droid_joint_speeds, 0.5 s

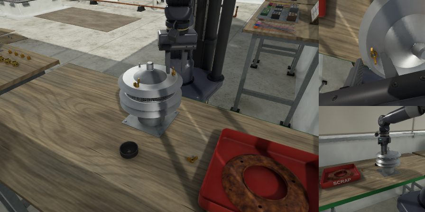R joints -30 9 91 0 81 -13, 367 175 195, 0 0 -100, 68 -73 0, 38. Torso joints 424. Base. Camera 891 510 507, -64 -49 -60, -61 79 0

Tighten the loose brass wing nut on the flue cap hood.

[-0.19, 0.03, -0.04, 0.01, -0.01, -0.11, 0.66, 0.000, 0.000, 0.000, 0.000]
